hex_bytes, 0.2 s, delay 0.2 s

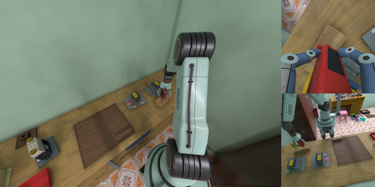R 205 621 569, 0 100 0, -72 0 70, 46, tips 0 -29 147, 28 16 147, -29 16 147. Base. Camera 768, 0 73 68, 100 0 0

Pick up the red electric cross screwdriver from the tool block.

7FC805822800800800D178008887A970676378F91075978F800800800
